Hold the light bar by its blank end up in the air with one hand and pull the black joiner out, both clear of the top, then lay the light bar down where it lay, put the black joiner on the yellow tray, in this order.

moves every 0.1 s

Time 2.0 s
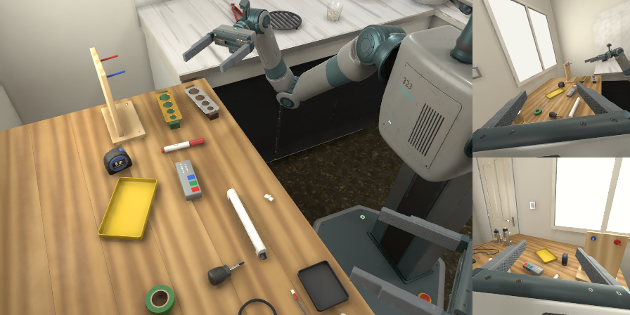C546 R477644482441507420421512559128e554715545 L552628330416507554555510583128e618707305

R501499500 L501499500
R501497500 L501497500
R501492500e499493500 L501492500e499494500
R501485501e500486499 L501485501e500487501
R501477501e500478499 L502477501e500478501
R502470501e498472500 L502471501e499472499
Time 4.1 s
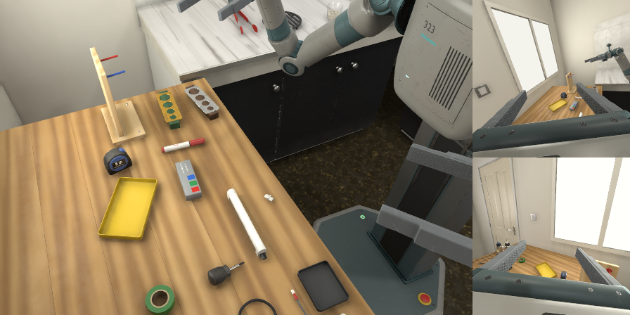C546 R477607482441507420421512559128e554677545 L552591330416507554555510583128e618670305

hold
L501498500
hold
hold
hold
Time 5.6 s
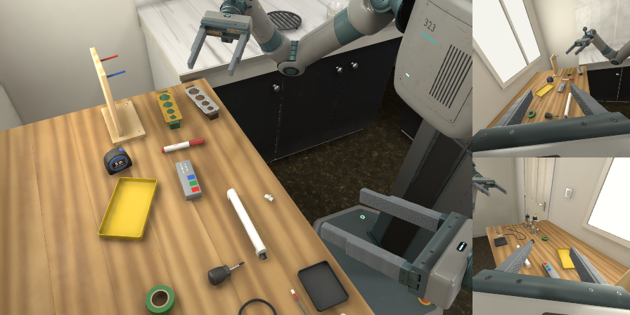C546 R485634454475532409403498526088e550677542 L542621338431528567571513569090e623676311

R516544456515482501500e479496483 L485551511491509493500e503505504
R515544457515482500493e477495481 L485550512491509492493e504502501
R515544458514482500500 L484550512492509492500e503501500
R514545458514481501493 L485550512492509492493e501499498
R515547458514481501500 L485550511492509493500e504495493
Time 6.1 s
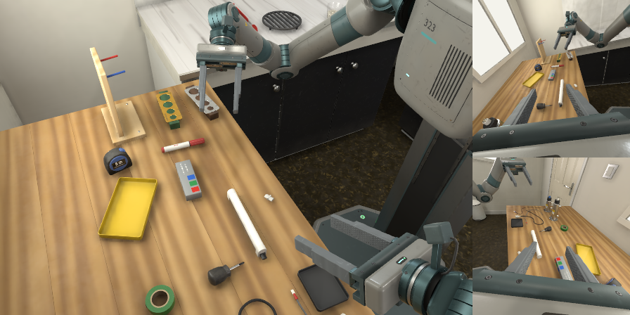C546 R490653436499550414400495499074e542675534 L535642343444543571581512557076e625678311

R514549459514481501494 L485550511492509493493e502493491
R514551460514482501500 L485550511492509493500e497494494
R514553461514483501494 L485549511492509493494e489497500
R513554462514483501500 L486548511492509493500e484499504
R512553465513484501500 L487545510492508493497e483499506
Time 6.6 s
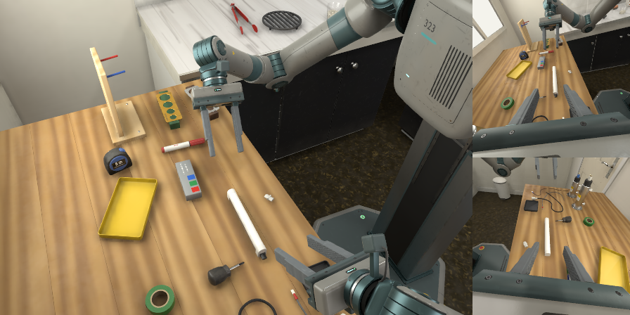C546 R495675419519566428404497472062e534675521 L528663347459556572589509544060e623676310

R510545471511487501500 L489536508493506494500
R508534479508490501500 L492526506495505496500
R505520488505494500500 L496515504497503498500
R503509495502497500497
R502502499501499500497
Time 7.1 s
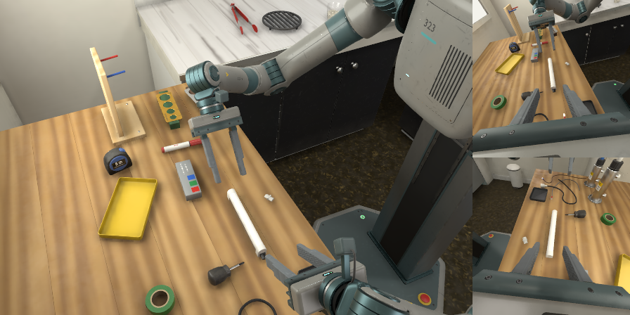C546 R498686412527572437408500461059e530675512 L525672349466561571592507539060e619676312

R501499500
hold
hold
hold
L501499501
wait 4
R502498501 L502498501
hold
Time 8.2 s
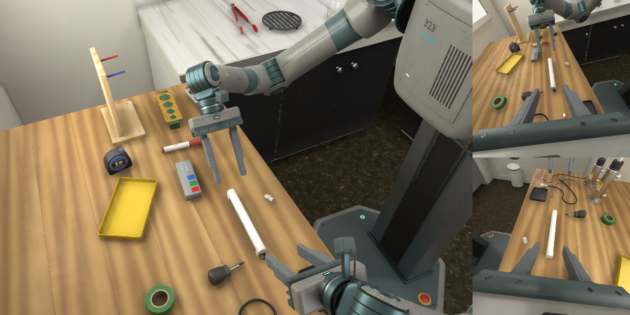C546 R498686412527573437408500461059e530675511 L525672349466561571592507539060e620676312

hold
R501499501
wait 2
R502508497500500500496
R503517494500501500488
R505530489
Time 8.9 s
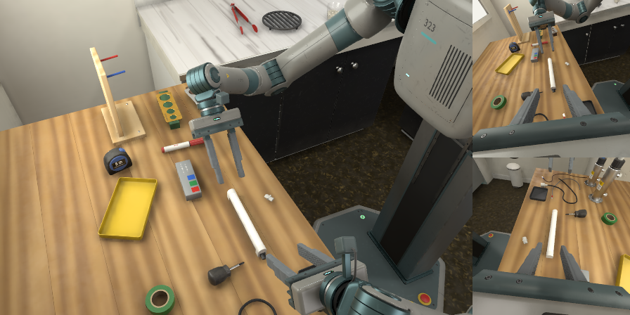C546 R498688411527573437408500461047e531675511 L525672349466561571592507539060e620676312

R506537486
R506536487e514515490
R505528489
R504518493
hold
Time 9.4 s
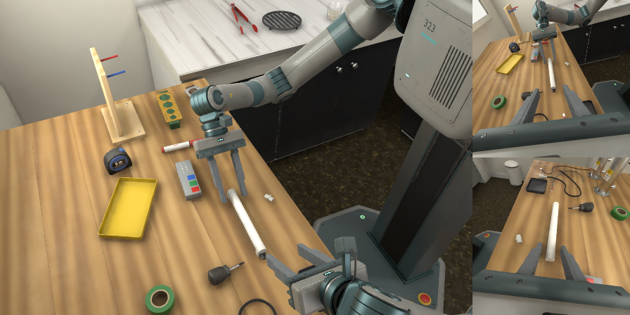C546 R500701406527573437408500461047e536681508 L525672349466561571592507539060e620676311

hold
hold
R501499501499500500460
R501499501499500500460
R501499501500500500460
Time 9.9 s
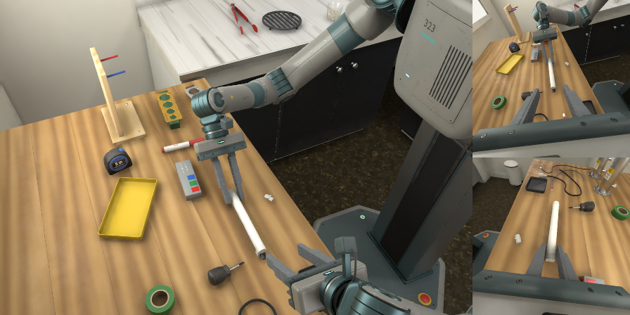C546 R500702406526572436408500462021e536681508 L525672349466561571592507539060e620676311

R500499501500500500490
R500499501500500500490
R500499501500500500490
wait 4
R501487501499500501500 L498500506500500500494
R501474501498500501500 L496501512500500500485
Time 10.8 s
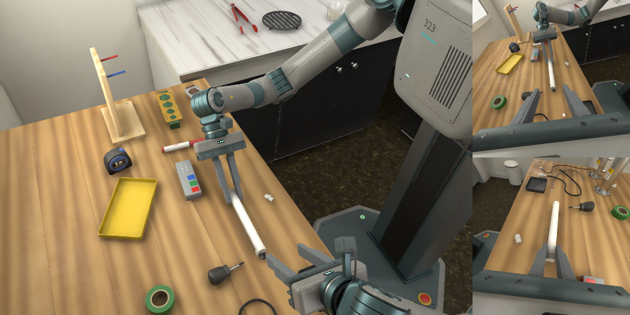C546 R500702406526572436408500462021e536681508 L525672349466561571592507539055e619676312

R501455502494500500500 L493502519
R501445503490500500500e493493503 L491502523499500500495
R501446504487500500500e497496504 L491502521
R502455504488499500500 L493502517
R502472503 L497501511
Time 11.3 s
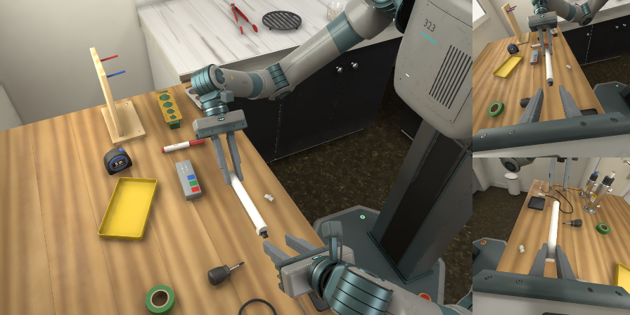C546 R500683407526565428408495462021e534678510 L522673357466562571592507538040e616677315

R501485501
R501495500498500500500
hold
R501499500
hold
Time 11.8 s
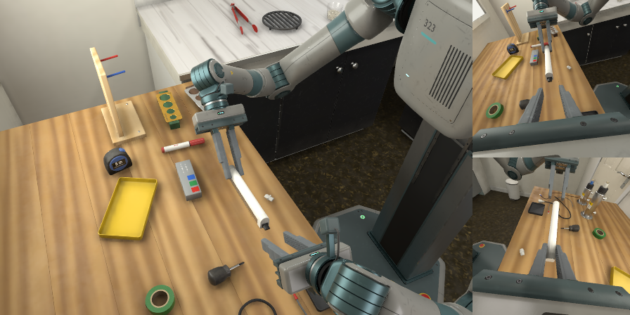C546 R500679407526562426408493462021e534678511 L521673358466562571592507539040e616678316

L498501506500500500493
L494503514501500500500
L490505521501500501500
L489505524e488508516
L492503520
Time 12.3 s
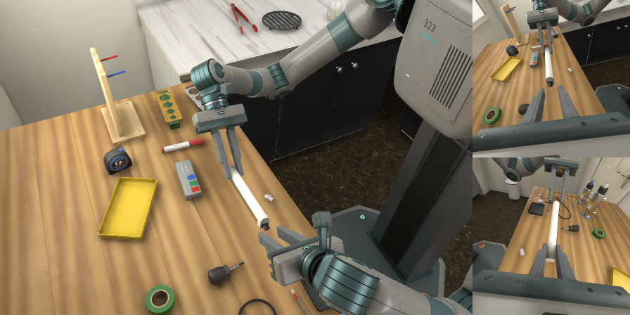C546 R500679407526562426408493462021e534678511 L519675363466561571592507539033e613679319

L496501512
hold
hold
hold
L501499501500500500467
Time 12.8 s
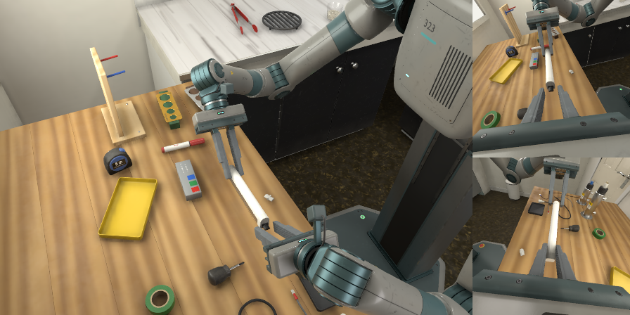C546 R500679407526562426408493462021e534678511 L517675366465561571592507539033e612680321

hold
hold
hold
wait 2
L502499498
L503499496
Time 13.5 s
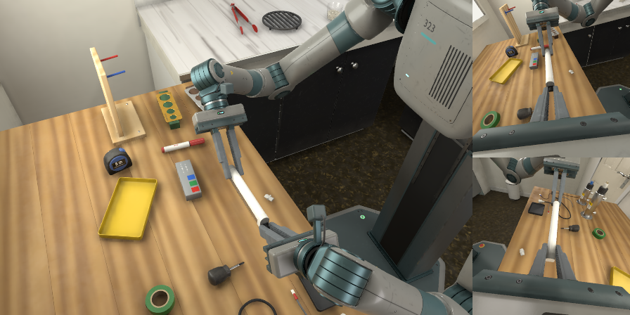C546 R500679407526562426408493462021e534678511 L517675366465561571592507539012e612680321

L504498492
L506498489
L507497484
R499499504 L509497480
L510496477
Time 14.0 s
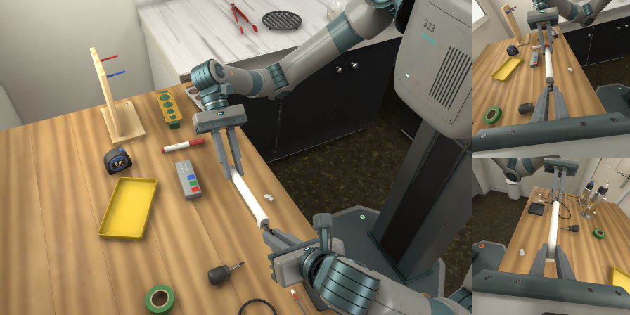C546 R500679407526562426408493462021e534678511 L520675361465561571592507539012e614680318

L510496481
L508497484
L506497489
L504498493
hold
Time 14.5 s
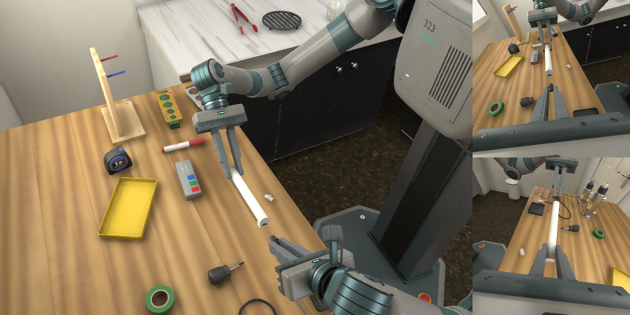C546 R500679407526562426408493462021e534678511 L522674355465561571592507539012e617678315

hold
hold
R501507500502500499500 L490498506500498499500e489501508
R501517499505500499500 L478499513499495498500
R501532498509500499500 L461499521499490497500
R500541497512500500500 L449499527498487497500
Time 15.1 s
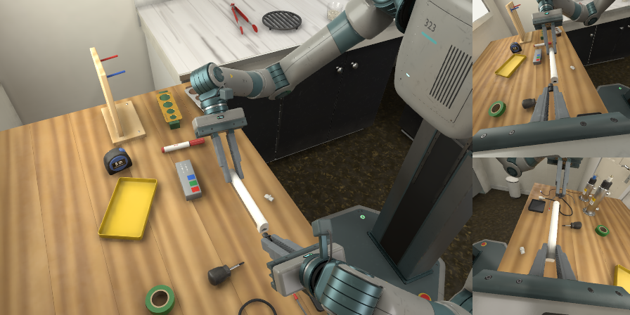C546 R500684406527565429408496462021e534678510 L516674358464562569590505543012e612678317

R500544498511500500500e501504490 L442499531497485496500
R501540499508500500500 L439498532497484496500
R501533500 L439498532497483496500e452494533
R501525501 L438498532497483497500e452492536
R501515500 L439498533497483497500e453490538
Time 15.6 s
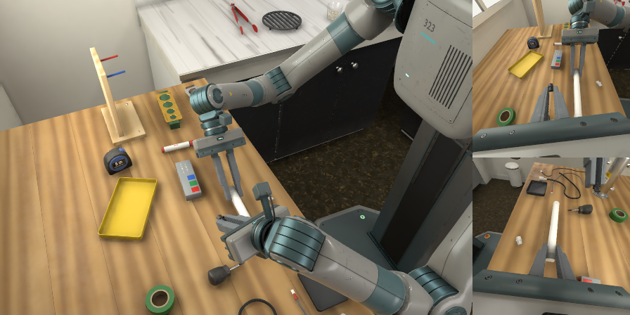C546 R500700406527572436408500461021e536680508 L491674371454567558579502561012e593676329

R501507500500500500529 L438499533497483496500e453487537
R501502500 L439499532497484496500e453483538
L441498530497484496500
L451498526497486497500
L462498520498489498500
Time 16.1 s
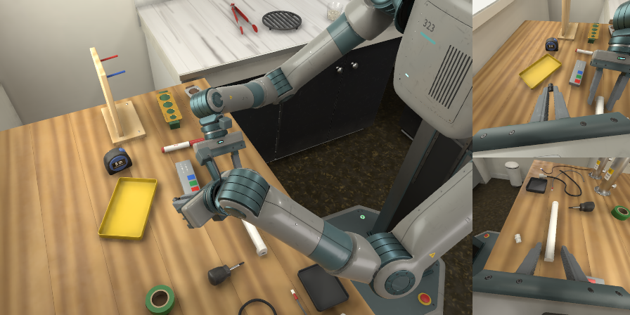C546 R500702406527572436408501461050e536681508 L467674384447572545564500576012e575669344

L478498512
hold
hold
hold
hold
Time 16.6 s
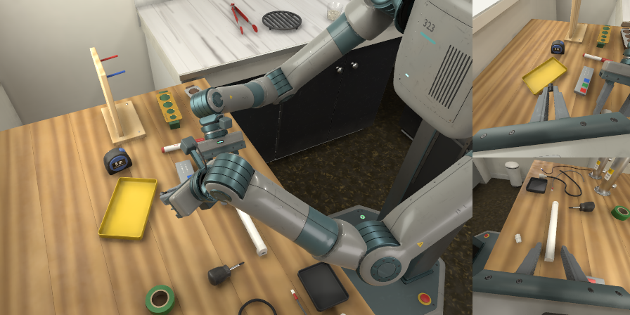C546 R500702406527572436408501461050e536681508 L461674387445573541560500580012e571666347

hold
hold
L501499499
L501499498500499500500
R501499499
L502499499
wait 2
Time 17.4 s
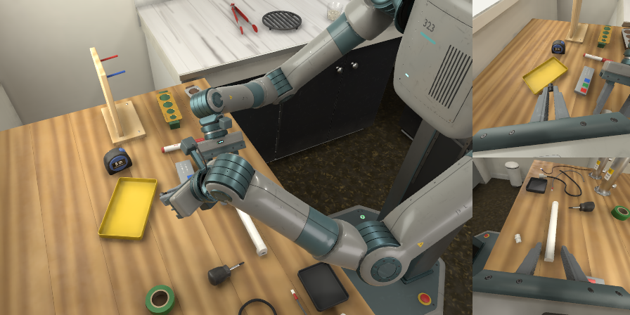C546 R500702406527572436408501461050e536681508 L461674386445573541559500580012e571667347

hold
R500489503500500500503 L492501505500498500500
R498478508500501500517 L481503510499495499500
R494464515500502501500 L466507517498491498500
R492454521500504500523 L455509522498488497500e470477536
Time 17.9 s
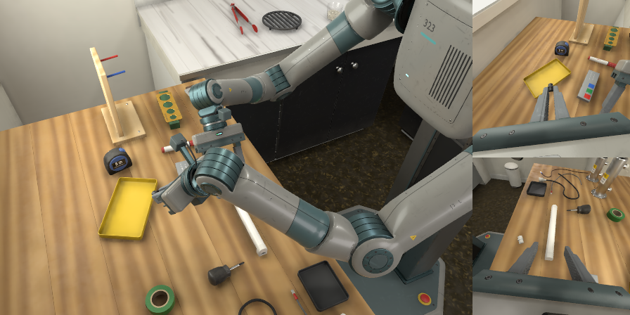C546 R499695408526572436407500463081e535679510 L454675390444574537555499584012e568664351

R489448525500507500500 L449513527497486497500e466469537
R489448527500510500510 L448517528497486497500e465461529
R490455524500510500500 L456529522497488498500e472463517
R493466518500508500500 L466541515499492499500e480472512
R496479510 L479549508500495500500e489485509
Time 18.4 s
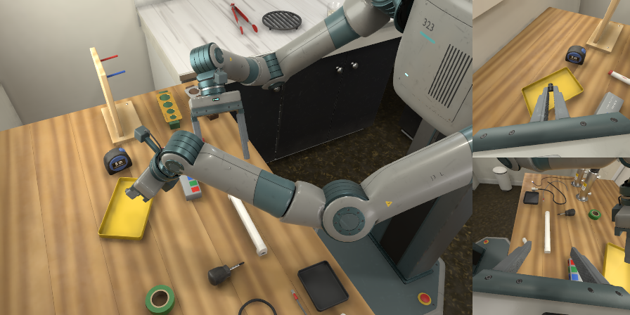C546 R494677418518572433403500474101e530673517 L435687400443578526541500591012e555651361

L487549503
L493541501
L497531501
L499518501
L501508500500500500522
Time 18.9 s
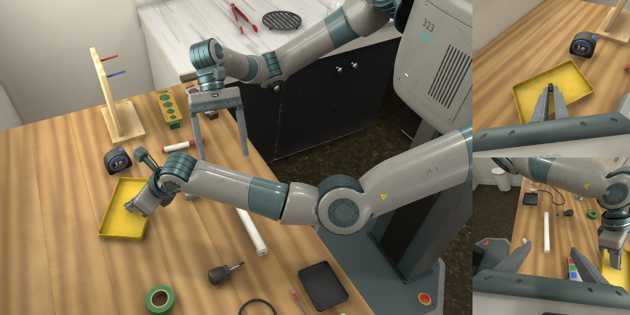C546 R494676419518572433403500475101e530672518 L432701401442578525540500592015e554650365

hold
hold
hold
hold
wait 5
L505488498
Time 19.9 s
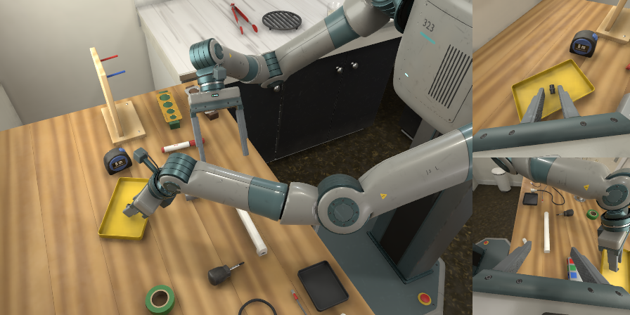C546 R494676419518572433403500475101e530672518 L432702400442578525540500592034e554650365

L508476497500500500519
L512461495
L516451494500500500540
L521444491500500500540
L523443491500501500540
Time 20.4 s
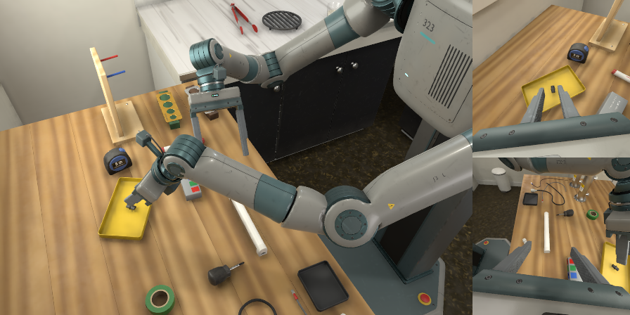C546 R494676419518572433403500475101e530672518 L437685398442578524539500592034e556650358

L521451491500501500540e502495481
L517462493500501500540
L511478496500500500526
L506488498
hold
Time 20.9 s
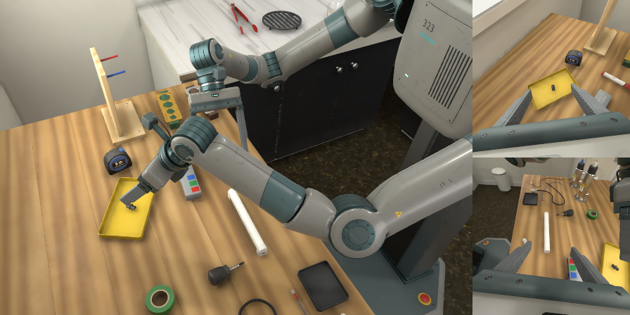C546 R494676419518572433403500475101e529672518 L442673396442578524540501592101e557649352

hold
hold
hold
hold
hold
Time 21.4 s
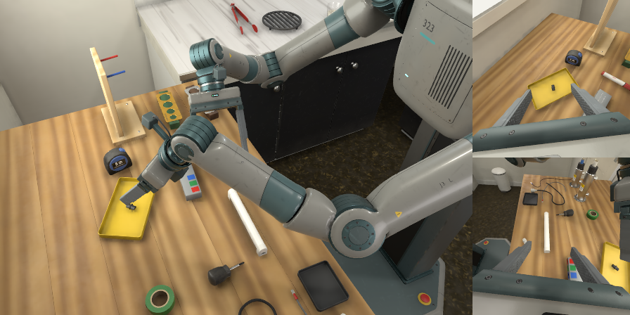C546 R494676419518572433403500475101e529672518 L442673396442578524540501592101e557649352

hold
hold
hold
hold
hold
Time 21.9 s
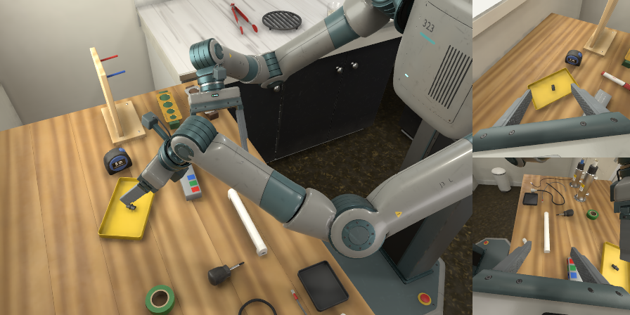C546 R494676419518572433403500475101e529672518 L442673396442578524540501592101e557649352

done
